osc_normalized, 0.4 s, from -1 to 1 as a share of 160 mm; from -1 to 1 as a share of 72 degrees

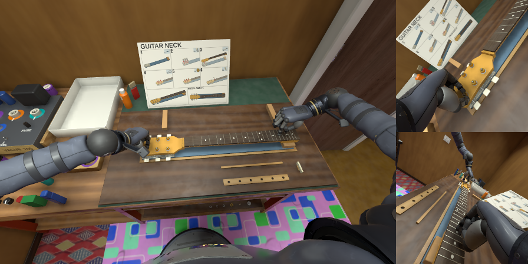R 469 -396 931, -7 34 -94, 9 94 33, 0, tips 21 44 80, 19 39 121, 6 43 75, -10 40 66, -22 39 60. L 483 137 922, 1 0 -100, -89 45 0, 2, tips 17 -34 124, 16 -58 125, 7 -44 67, -9 -40 59, -21 -39 53. Base. Head -9 54. Camera 121 -11 1492, 58 -9 -81, -16 -99 0

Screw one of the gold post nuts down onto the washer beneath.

[0.000, 0.000, 0.000, 0.000, 0.000, 0.000, 1.00, 0.000, 0.000, 0.000, -0.005, 0.006, 0.000, 0.000, 0.000, 0.000, 0.000, 0.000, 0.000, 0.000, 0.000, 0.000, 0.002, 0.002, 0.001, 0.002, 0.005, 0.005, 0.86, 0.003, 0.027, 0.003, -0.006, -0.025, 0.003, 0.000, 0.000, 0.000, 0.000, 0.000, 0.000, -0.003, 0.000, 0.006, 0.000, 0.000, 0.000, 0.000, 0.000]
